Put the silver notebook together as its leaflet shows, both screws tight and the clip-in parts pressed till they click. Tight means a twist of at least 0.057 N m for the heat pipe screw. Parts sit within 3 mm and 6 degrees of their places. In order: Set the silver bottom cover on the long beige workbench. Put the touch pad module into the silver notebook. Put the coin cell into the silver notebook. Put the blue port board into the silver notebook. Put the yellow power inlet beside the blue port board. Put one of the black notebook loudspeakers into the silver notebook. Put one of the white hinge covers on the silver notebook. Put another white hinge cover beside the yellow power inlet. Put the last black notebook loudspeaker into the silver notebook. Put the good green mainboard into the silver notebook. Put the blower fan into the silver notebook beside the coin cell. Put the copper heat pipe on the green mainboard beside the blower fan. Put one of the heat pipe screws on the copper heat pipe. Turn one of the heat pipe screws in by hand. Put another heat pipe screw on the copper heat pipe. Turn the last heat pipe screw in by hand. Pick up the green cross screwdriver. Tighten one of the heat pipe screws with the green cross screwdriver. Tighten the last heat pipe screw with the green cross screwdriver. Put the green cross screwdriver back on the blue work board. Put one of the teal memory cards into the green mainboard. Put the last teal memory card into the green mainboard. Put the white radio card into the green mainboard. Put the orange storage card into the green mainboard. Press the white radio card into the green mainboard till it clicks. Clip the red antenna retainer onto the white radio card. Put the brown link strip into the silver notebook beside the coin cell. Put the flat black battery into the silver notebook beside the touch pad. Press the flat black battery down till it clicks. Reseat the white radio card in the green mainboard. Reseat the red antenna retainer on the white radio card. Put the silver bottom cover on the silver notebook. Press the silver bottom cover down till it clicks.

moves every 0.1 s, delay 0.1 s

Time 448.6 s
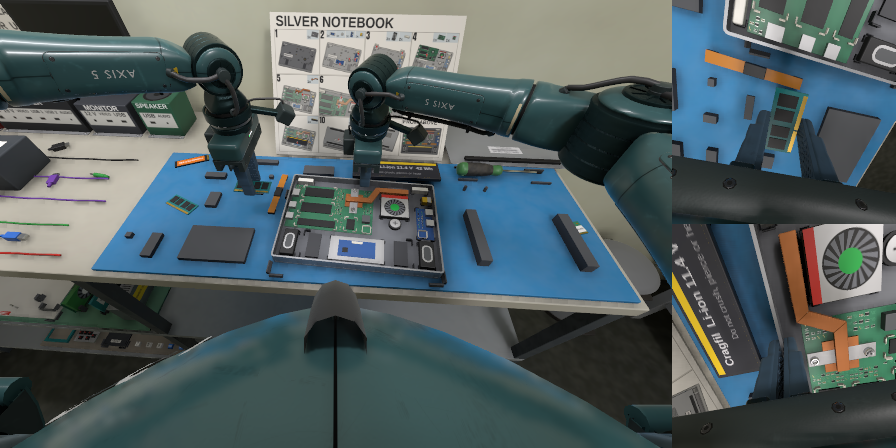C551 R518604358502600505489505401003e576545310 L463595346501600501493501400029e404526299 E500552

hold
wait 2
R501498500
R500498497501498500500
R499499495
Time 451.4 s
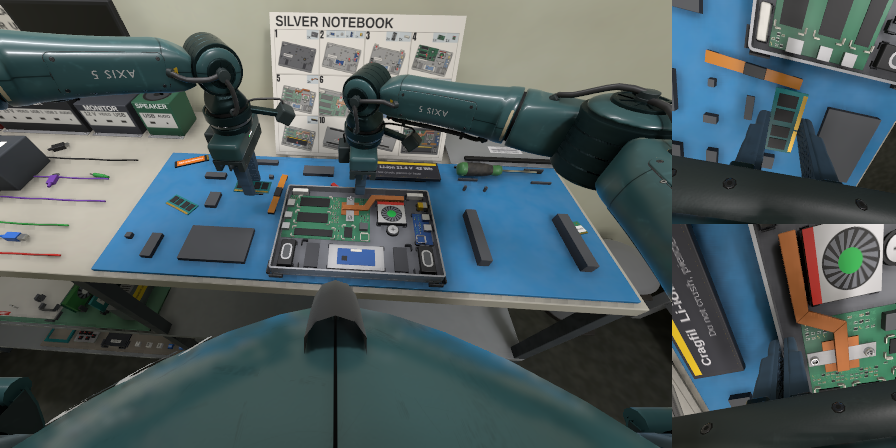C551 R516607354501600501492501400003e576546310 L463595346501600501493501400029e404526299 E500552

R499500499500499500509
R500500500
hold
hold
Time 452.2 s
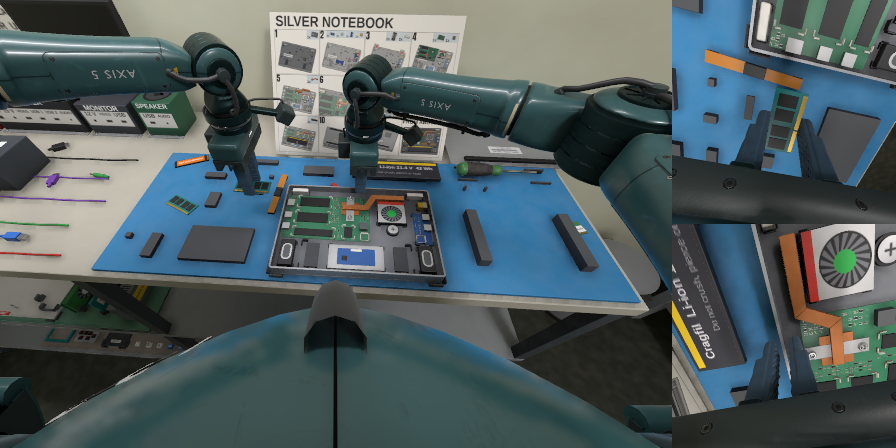C551 R517601353501600501493501400012e577544309 L463595346501600501493501400029e404526299 E500552

R528480488500499500500 L510500500
R542488483500497500500 L522501501
R552494479499496501500 L535503501
R555495478499496501500 L543503502
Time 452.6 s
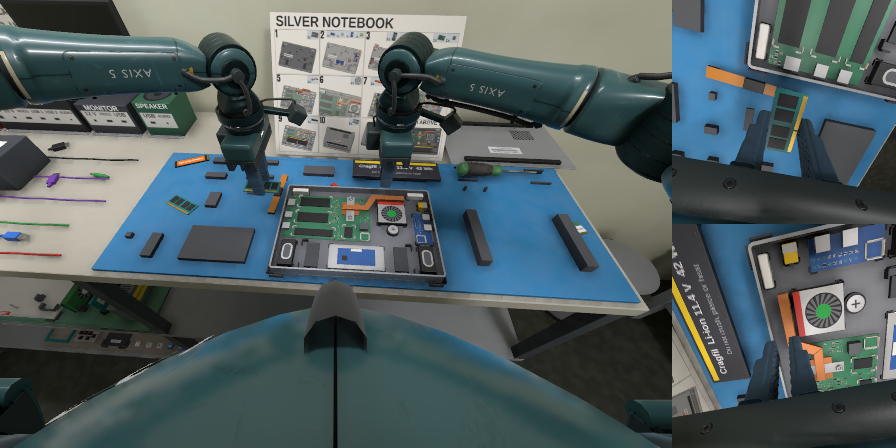C551 R530595348501600502496502400012e589541306 L469595346501600501493501400029e407527301 E500552

R555495478499496500500 L544503502
R555495477499496500500 L542504501
R554496477499496500500 L533506501
R554496478499497500500 L523508501
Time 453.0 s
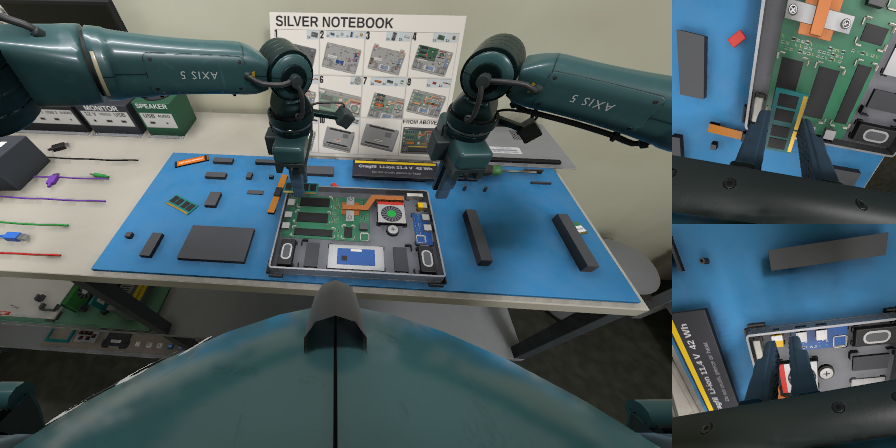C551 R557593336500600501503501400012e615540288 L489597346500600500493500400029e425529309 E500552

R554496478499497500500 L512507501
R555496478499496500500
R550496480499496500500 L500500500
R544496482499497500500
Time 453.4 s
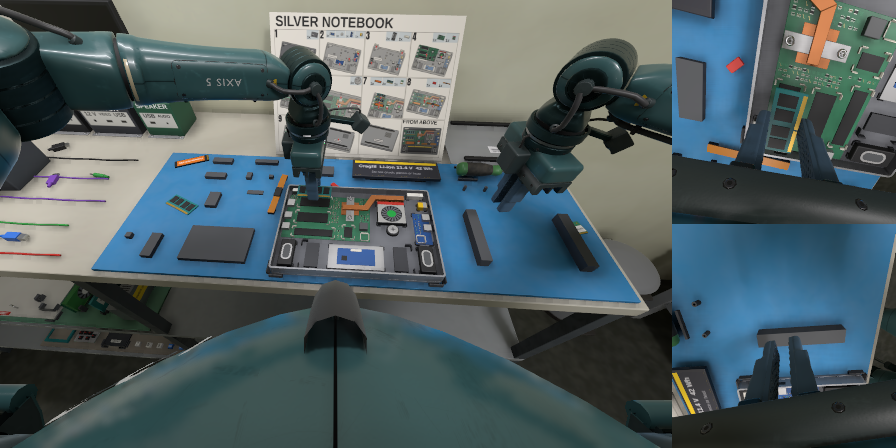C551 R581591327499600501509501400012e629540269 L492599346501600501493501400029e428530310 E500552

R537497485
R529498489500499499500
R516499493
R505500498500499500500
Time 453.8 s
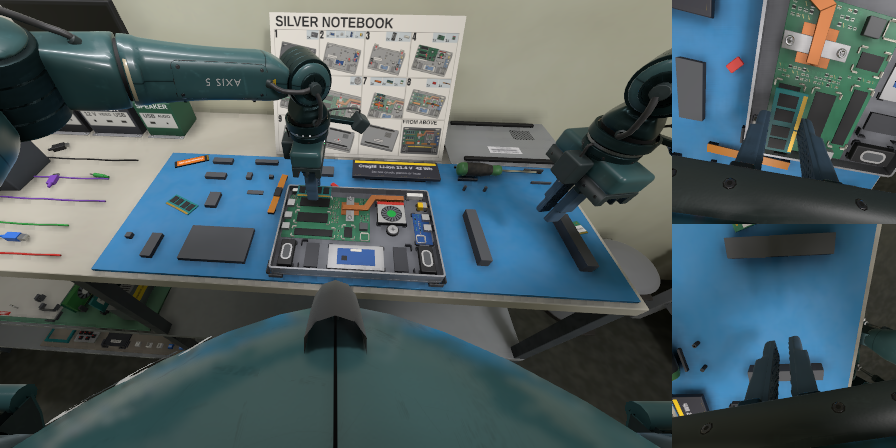C551 R593590322499600501511501401012e633540258 L492599346501600501493501400029e428530310 E500552

hold
R500500500
hold
L500506500
L500513500500501499500
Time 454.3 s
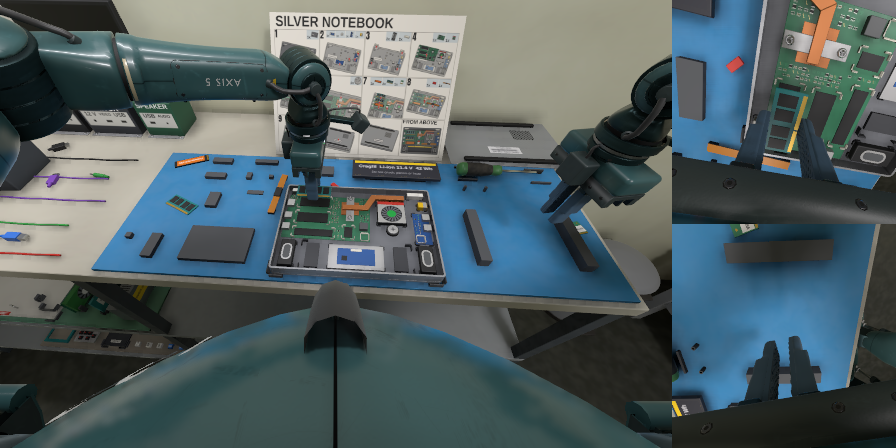C551 R593590321499600500511501401012e633540258 L492599347501600501493501400029e428530310 E500552

L500515500
L500512500
L500509500
L500506500
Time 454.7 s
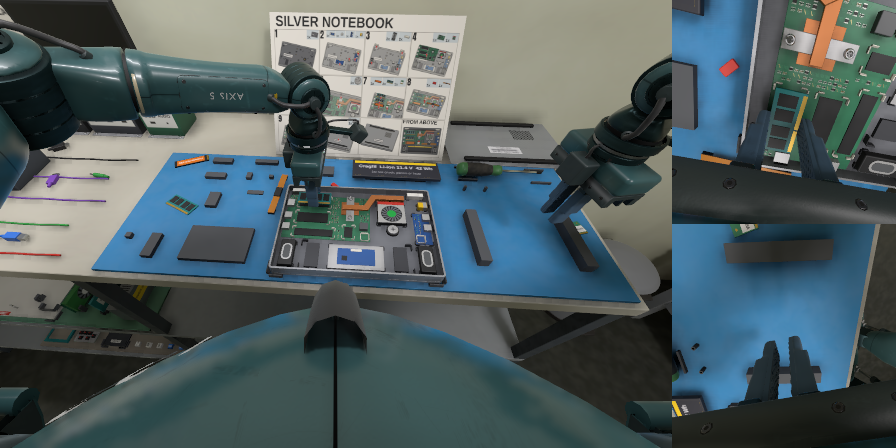C551 R593590321499600500511501401012e633540258 L492605347502600500493501400029e428533310 E500552

L500504500
L500504500e503499501
L500505499
L500507499
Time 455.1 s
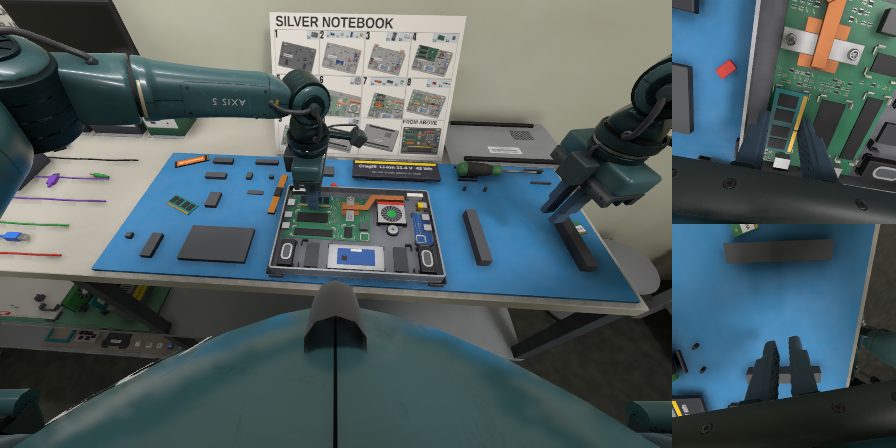C551 R593590322499600501511501401012e633540258 L492607347502600501493501400029e428533310 E500552

hold
L500507499499500500500
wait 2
L500505499
L500504500
L500502500
L500501500500500500510
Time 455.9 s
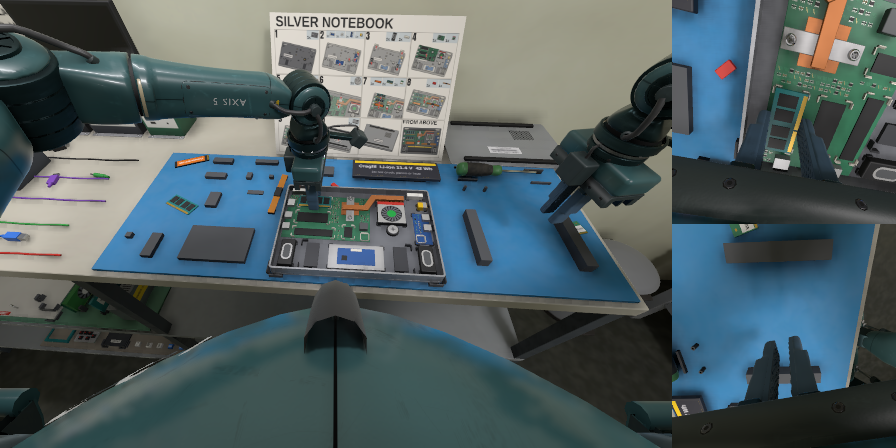C551 R593590322499600501511501401012e633540258 L492607347501600500493501400029e428533310 E500552

L500501500500500500503
L500499500
L500491500
L498483500
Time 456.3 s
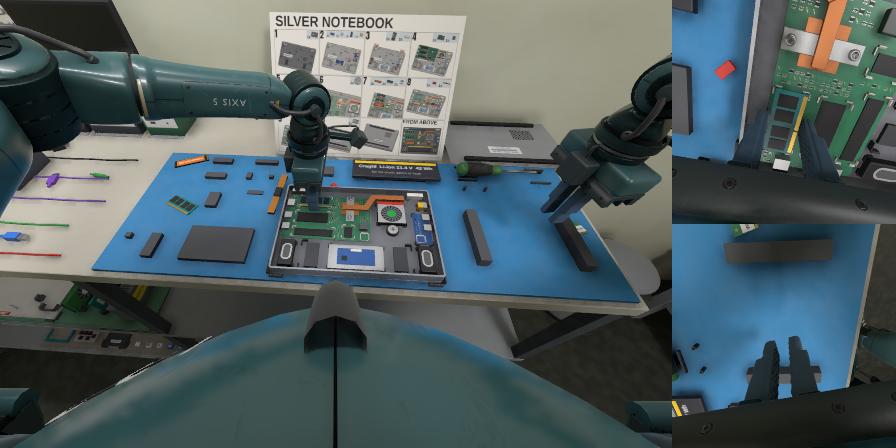C551 R593590322499600500511501401012e633540258 L492606347501600500493501400032e428533310 E500552

L489478500500501500500
L478478500499503500500
L461486501499506500500
L447495501500510500505
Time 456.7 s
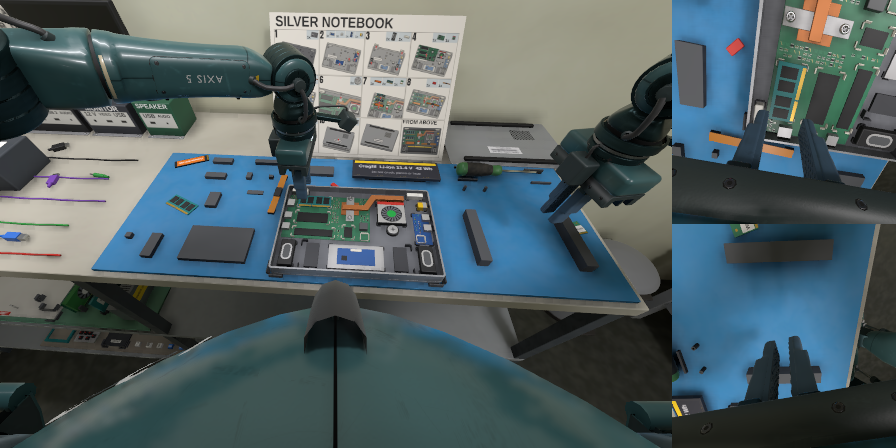C551 R593590322499600501511501401012e633540258 L485597347502600500489500401032e423529308 E500552

L440499501500511500500
L439500501500511500500
L439500501500511501500e462500476
L439500501500511501500e465499474
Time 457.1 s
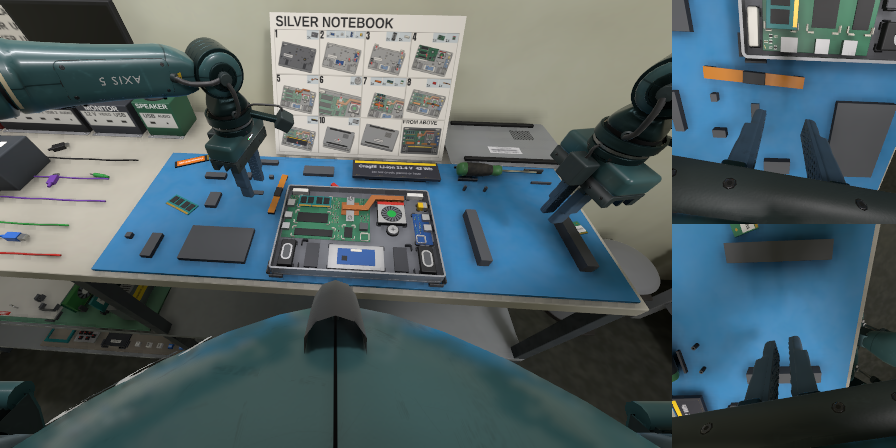C551 R593590322499600500511501401012e633540258 L459597347502600500473501404037e404529300 E500552

L439500500500511500500e468502474
L440501500500511500500e471504474
L444502501500510501500
L452505501500509501500
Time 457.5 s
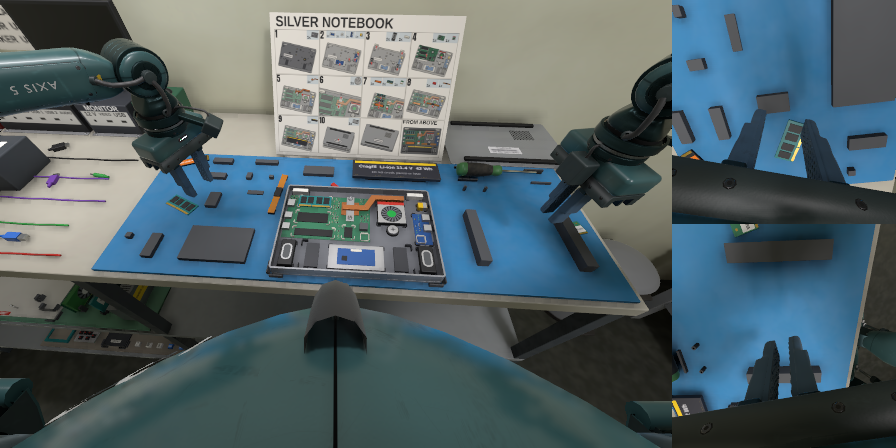C551 R593590322499600501511501401012e633540258 L430597348501600501456501410037e387530286 E500552

L469512501500506501500
L485518500
L494513500
hold
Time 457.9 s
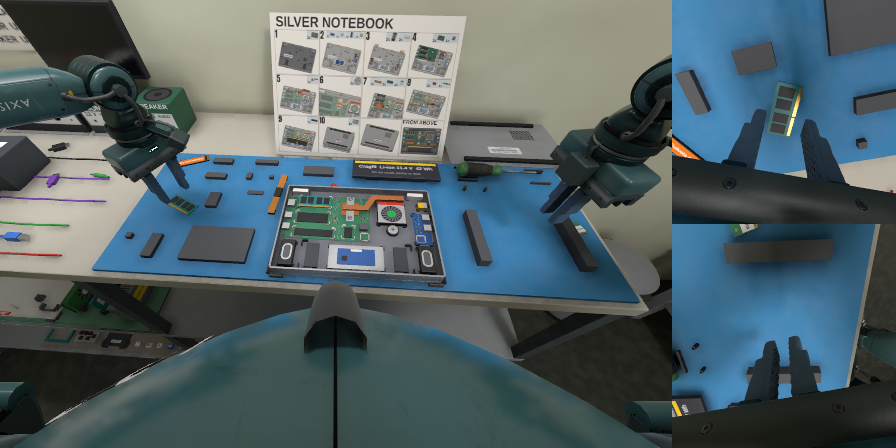C551 R593590321499600500511501401012e633540257 L420603348500600501451501413037e384533283 E500552

hold
L501500500
hold
hold
L501500500
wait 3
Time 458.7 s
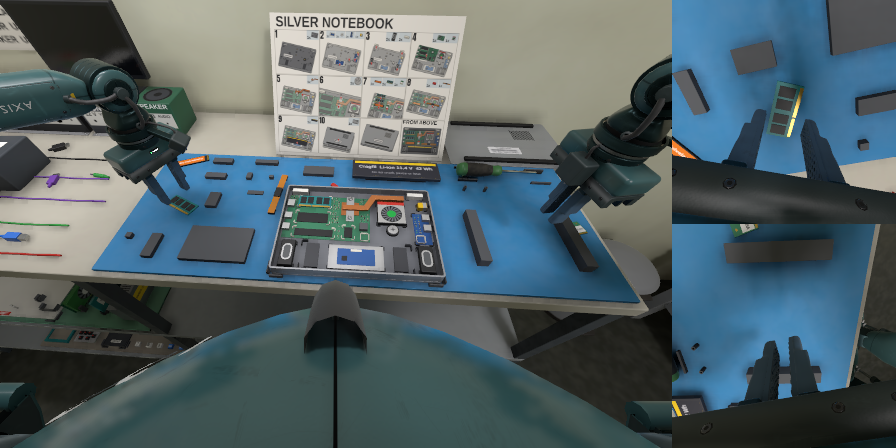C551 R593590322499600500511501401012e633540258 L421603348500600501451501413037e385533283 E500552

L500509500500500499500
L499516501
L499516500
L500512500
